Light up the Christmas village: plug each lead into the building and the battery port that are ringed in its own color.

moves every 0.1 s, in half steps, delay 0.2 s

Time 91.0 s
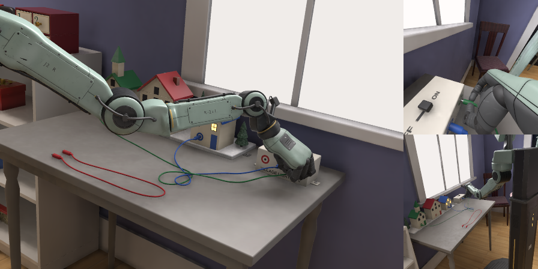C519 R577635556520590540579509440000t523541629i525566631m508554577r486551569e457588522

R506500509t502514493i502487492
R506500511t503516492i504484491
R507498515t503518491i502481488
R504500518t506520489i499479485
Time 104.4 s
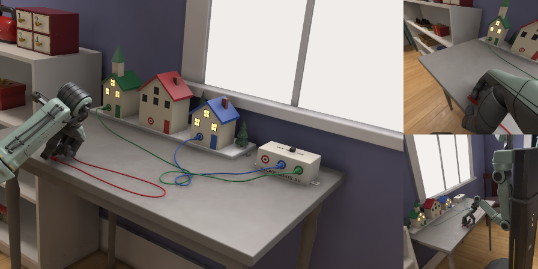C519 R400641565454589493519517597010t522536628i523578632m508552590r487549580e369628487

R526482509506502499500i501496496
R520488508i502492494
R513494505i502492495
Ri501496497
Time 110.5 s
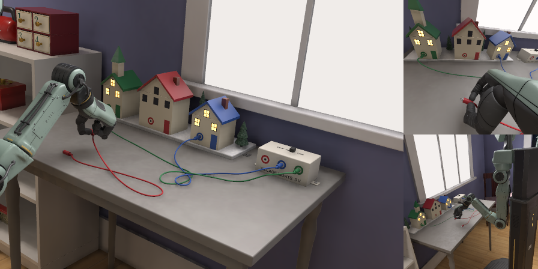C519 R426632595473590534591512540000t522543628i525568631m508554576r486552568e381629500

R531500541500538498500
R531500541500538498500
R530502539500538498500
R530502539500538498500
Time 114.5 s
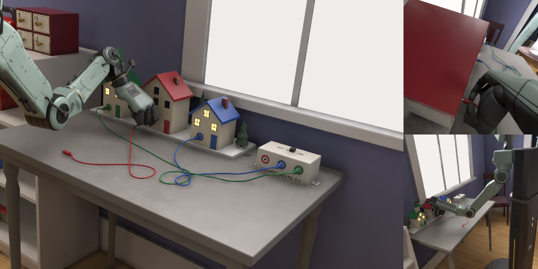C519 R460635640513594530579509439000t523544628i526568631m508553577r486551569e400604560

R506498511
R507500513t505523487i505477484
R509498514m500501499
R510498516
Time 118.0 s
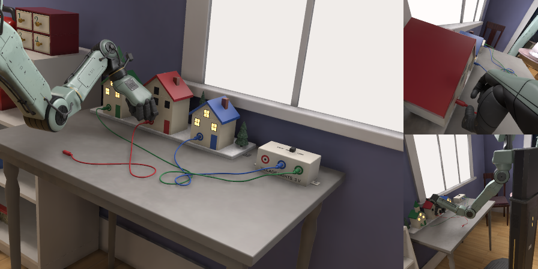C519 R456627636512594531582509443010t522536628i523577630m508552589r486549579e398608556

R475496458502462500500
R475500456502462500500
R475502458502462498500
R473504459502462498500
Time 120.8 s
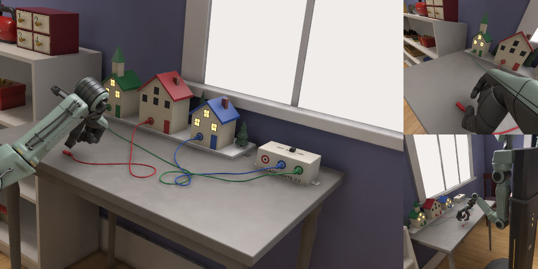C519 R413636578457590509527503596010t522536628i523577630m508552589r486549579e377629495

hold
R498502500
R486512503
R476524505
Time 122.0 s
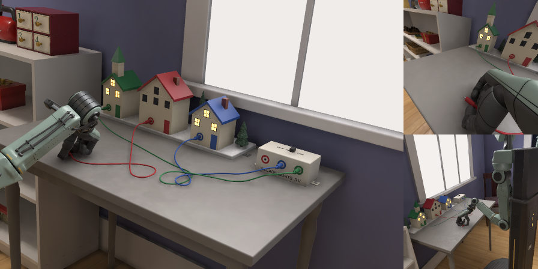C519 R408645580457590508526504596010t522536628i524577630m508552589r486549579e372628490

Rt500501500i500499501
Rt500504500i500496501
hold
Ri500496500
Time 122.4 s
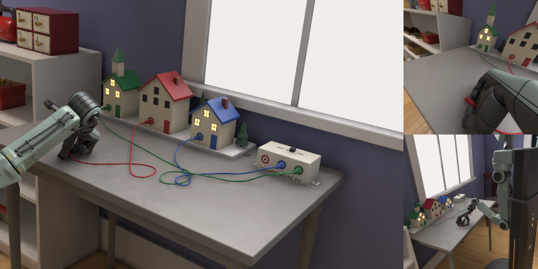C519 R408645580457590509526503596009t522536628i524577630m508552589r486549579e372628490

Rt500502500i500495500
hold
R500504500t500502500i500496500
Rt500498500i500501500
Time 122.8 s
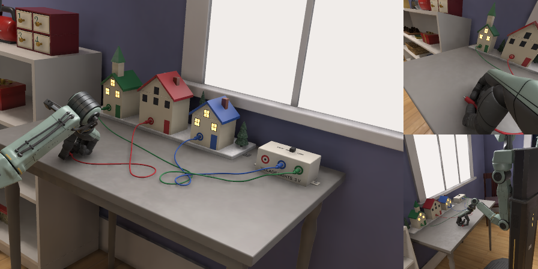C519 R408645580457590509526503596002t522540628i524571630m508552589r486549579e372628490

Rt500501499i500498499m500500499r500500499
R500504498t501504498i501495498m500500496r500500496
R500502498t501507497i501493497
R500492498m500500496r500500496
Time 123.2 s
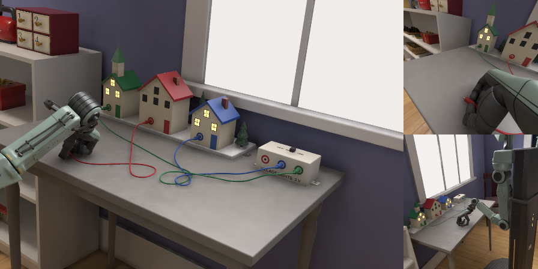C519 R408645580457590509526503596002t522540628i524570629m508552589r486549579e372628490

R500480500i501495498m500500496r500500497
R500470500t500503500i500498500m500500496r500500497
R500466500t500502500m500500496r500501497
R500470500m500500496r500501497
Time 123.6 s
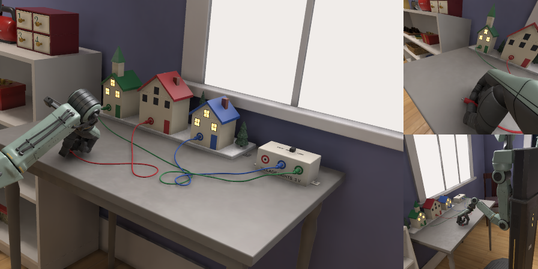C519 R408642579457590508526504596000t522542627i525568629m508552582r486549573e373628491

R500478500t501503499i501497499m500500496r500501497
R500488500m500501497r500501497
hold
hold
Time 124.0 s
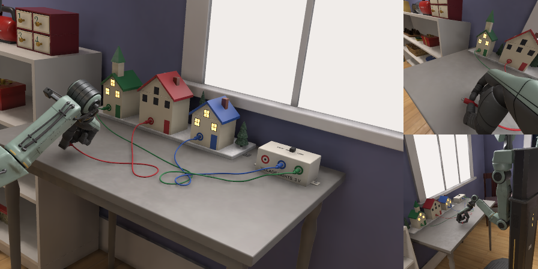C519 R408637579457590508526504596000t522542628i525568630m508553577r486550570e375629493

hold
R522498496500508500500
R545496489500516500500
R562492483500524500500
R573492479500530500500
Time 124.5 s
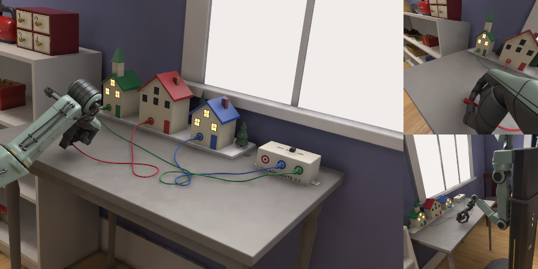C519 R410637579457590509529504596000t522542628i525568630m508553577r486551569e375629493

R583490477500532500500t501504499i500496498r500501500
R589490475498536498500t501505499i500495498r500501499
R591492475498536498500t501506498m500501499
R591492475498536498500i501494497
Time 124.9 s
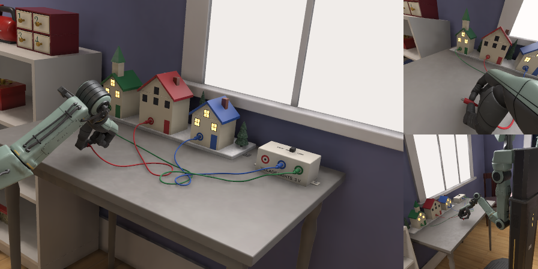C519 R428634575460589520551504586000t522542628i525568630m508553577r486551568e378629496

R590492473498536498500t501507497i501493496
R591492475498536498500t502508497i502492496
R591494475500536498500
R591496475500538498500t502508497
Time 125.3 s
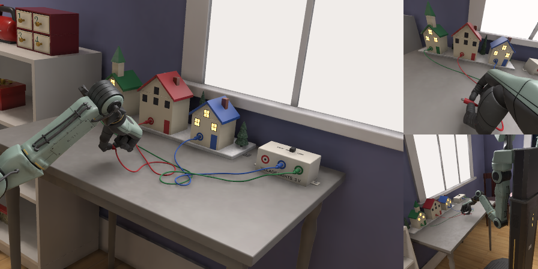C519 R448633569467590529572504569000t522543628i525567630m508554576r486551568e384629499

R591498475498538498500i501492496
R591500477498536498500
R591500477498536498500
R589500475498538498500
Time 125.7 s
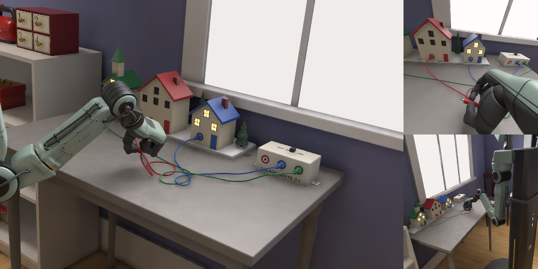C519 R469632564476590536588505547000t522543628i525567630m508554576r486551568e391628501

R591500477500538498500
R591500477500538498500
R589500477498538498500
R589500477498536498500
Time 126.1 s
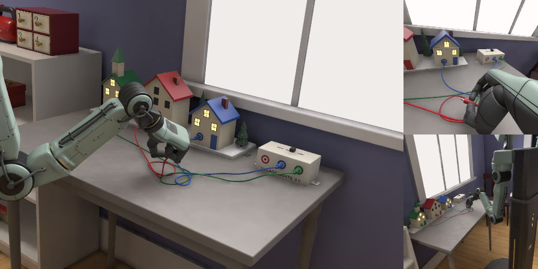C519 R489632559486590541598505521000t522543628i525567631m508554576r486551568e400626503

R591500477498536498500
R591500477500538498500
R590502479500538498500
R590502483498538498500
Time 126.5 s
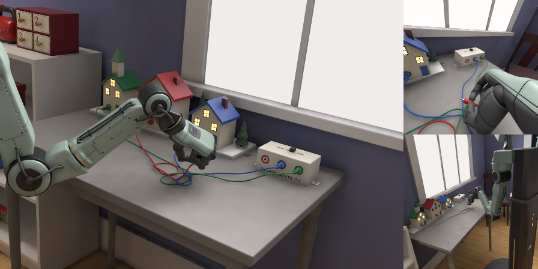C519 R507632554496590543600506497000t522543628i525567631m508554576r486551568e408624505

R593502493498538498500
R591504506498536500500
R585506525498536500500
R576508539498534498500
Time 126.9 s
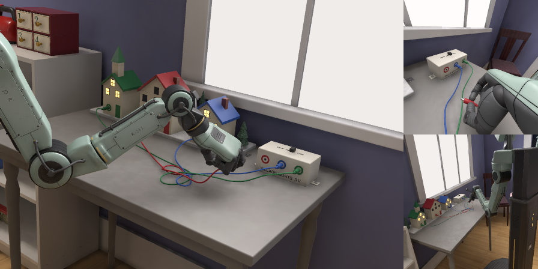C519 R530633551509591541594506466000t522543628i525567631m508554576r486551568e423618511

R559508547499526496500
R542508546500516498500
R526506537
R516504527500502498500
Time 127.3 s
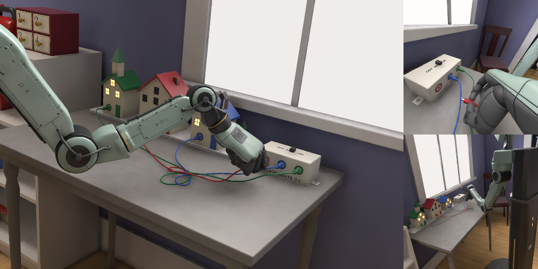C519 R545634558517591538585506447000t522543628i525567631m508554576r486551568e433610519

R508502517t502507498i501493496
R504500507t502504499i501495498
Rt502503499i501496498
hold
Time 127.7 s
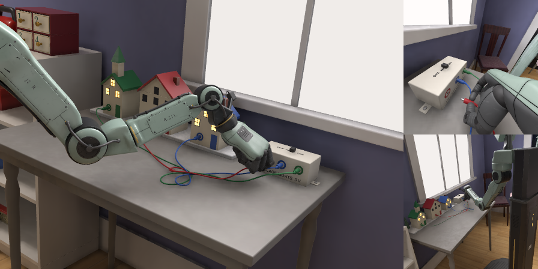C519 R549635563519591538584506445000t522543628i525567631m508554576r486551568e435608522

hold
R506500509498502500500m500499501
R512500518496506501500
R515498523496506503500t499504498r500500501
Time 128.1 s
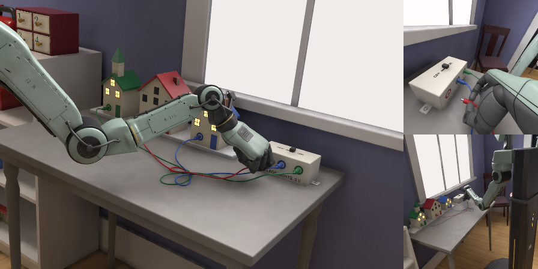C519 R549635564519591538583505445000t523543629i525567631m508554576r486551568e436608522

R515500523498506502500
R515498521498506502500
R510500516
R507500515498502500500
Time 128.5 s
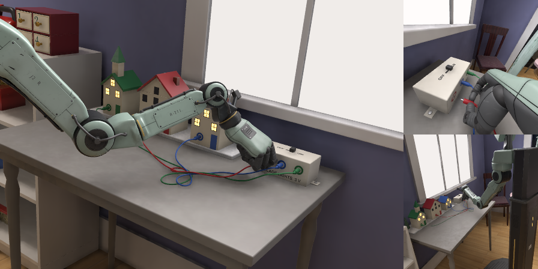C519 R552635568519592535581506441000t522543629i525567631m508553577r486551568e440603527

R506500511
R508498509
R506500507
hold
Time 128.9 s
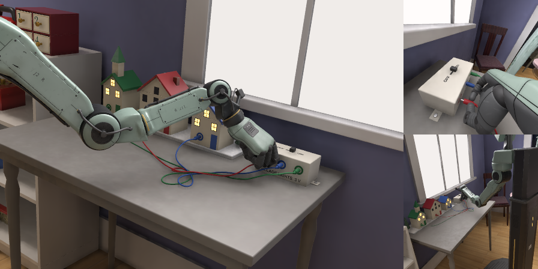C519 R554635571519592534580505440000t522543629i525567631m508553577r486552568e442601529

hold
Rt501505498i500494497m500501499r500500499
Rt502506498i501493497
Rt502508497i501492496
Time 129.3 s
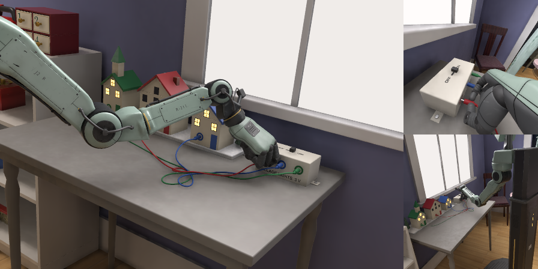C519 R555635572519592533580505440000t521543628i525567631m508553577r486552568e442600529

R500498500498506502500t502509496i502491495
R500498500495512503500
R500498502
R501498504
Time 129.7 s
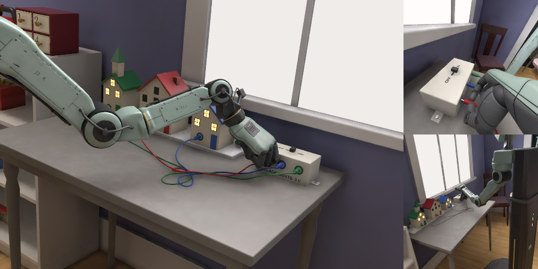C519 R554635572519593532578506438000t521543629i525567631m508554576r486551568e443599531

hold
hold
hold
hold
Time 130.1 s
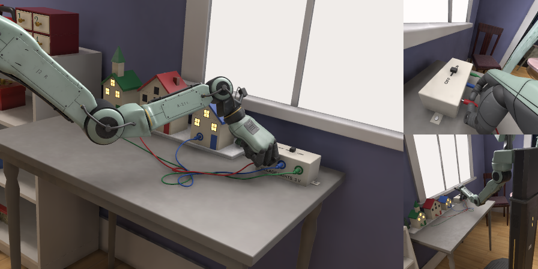C519 R555635572519593530576505436000t521543628i525567631m508554576r486551568e443599531

hold
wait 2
Rt503515493i503485491m500499501r500500501
R503500505t504522487i504479485
R506500509
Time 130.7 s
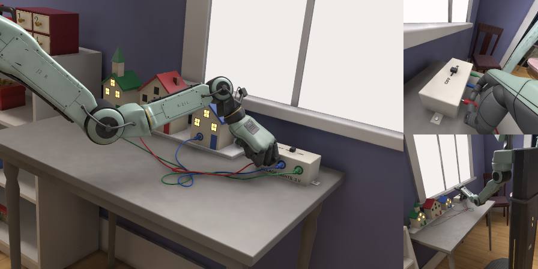C519 R555635572519593530576505436000t522543628i525567631m508554576r486551568e443598531

R506500511i505478485m500500499r500500499
R509498512t505523487i505477484
R510498516
R510498518
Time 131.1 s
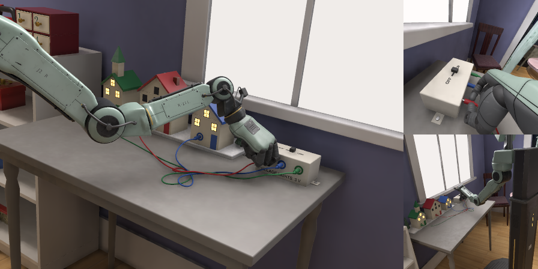C519 R555635572519593530576505436000t521544628i525567631m508553577r486551568e444598532

R510498516
R510498516
R510498518
R510498516500500500500
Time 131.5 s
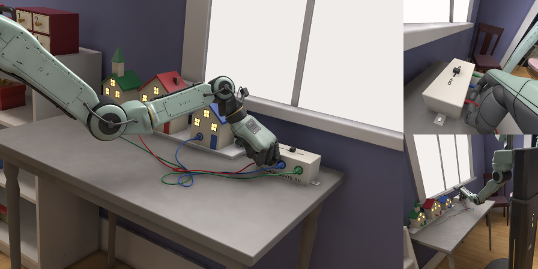C519 R556635574519593530576505435000t520544628i524568632m508554576r486551567e445596533

hold
hold
R504498507
R498498500
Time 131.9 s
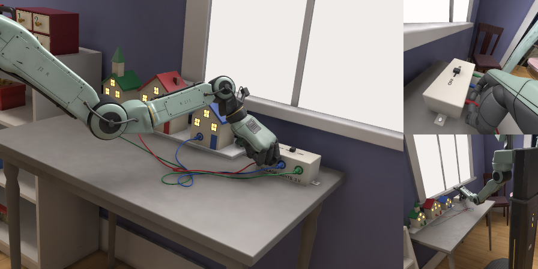C519 R556635574519593530576505435000t519544628i524568632m508554576r486551567e445596533

R498498498
hold
Rt505522486
hold
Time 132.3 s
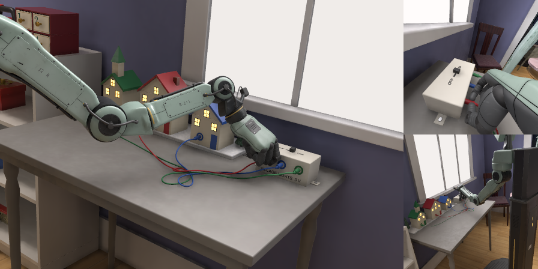C519 R556635574519593530576505436000t520544628i525568632m508554576r486551567e444597532

hold
hold
hold
Rt503516491i503483489
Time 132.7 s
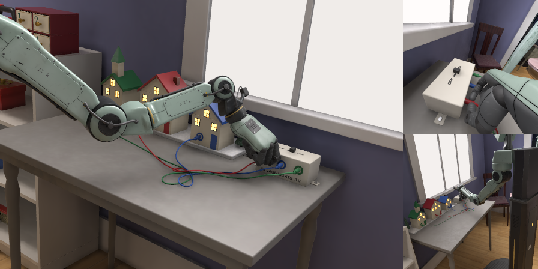C519 R556635574519593530576505436000t520544628i525568632m508554576r486551567e444597532

Rt501505498i501495498
Rt500499500i499500500
Ri499501500
Rt500499500
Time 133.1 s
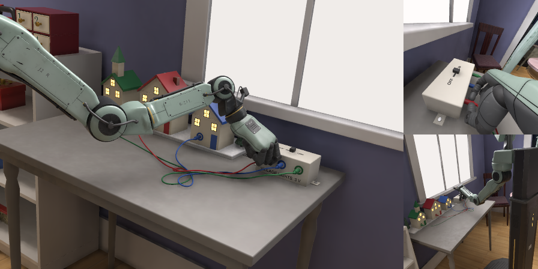C519 R556635574519593530576505435000t520544629i525568632m508554576r486551567e444597532

Rt500499500i500501500
R500502500t500496500i500503500
Rt501494500i499508499m500499505r500498504
Ri499507498m500499507r500497507
Rt501498500i499503499m500500507r500497508
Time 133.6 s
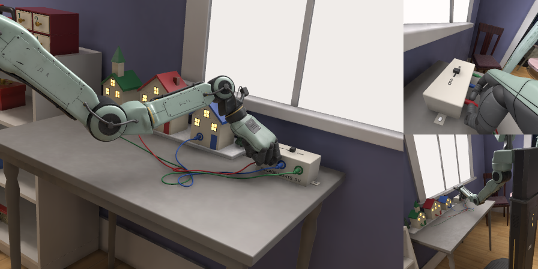C519 R556635574519593530576505436004t520540628i524573632m508553577r486551568e444597533

R498496498t501500500m500500507r500499507
R494486491i500498500m500500507r500500505
R489474484
R482462473r500500502
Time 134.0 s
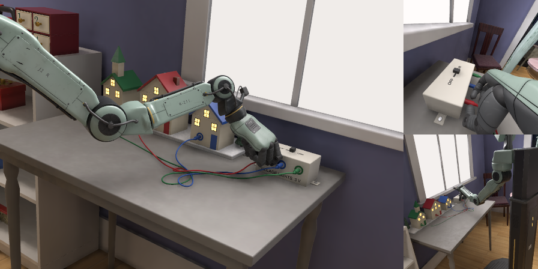C519 R555634573519593530576505436007t522538628i523576631m508552587r486548578e444597532

R476456464
R468454452
R459454441
R456460434
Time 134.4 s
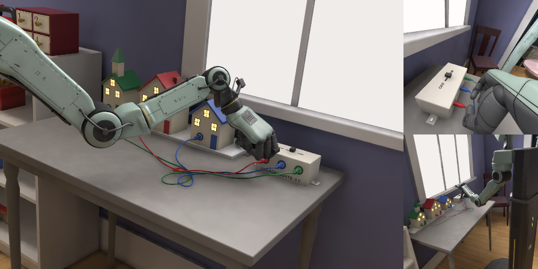C519 R551626567520593530576505436007t522538628i524575631m508552589r486548579e442600530

R456466434
R459472439
R465476450
R473482459
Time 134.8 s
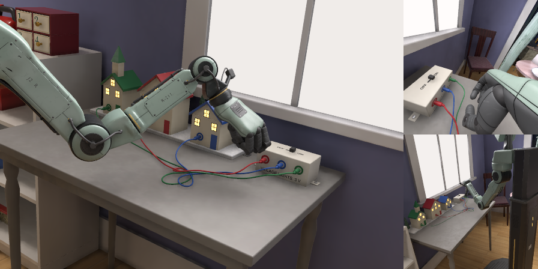C519 R540616552520593531576505435007t522538628i524575631m508552589r486548579e436608521

R482488471
R490494484
hold
R500500500
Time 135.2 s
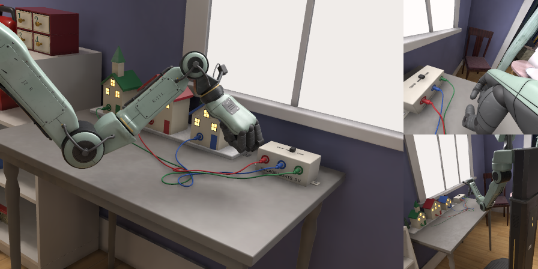C519 R536614545520593530576505435007t522538628i524575631m508552589r486548579e434610519

hold
hold
hold
hold
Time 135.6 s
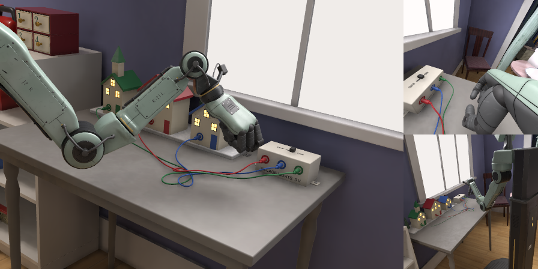C519 R536614545519593530576505435007t522538628i524575631m508552589r486548579e434610518

hold
hold
hold
hold
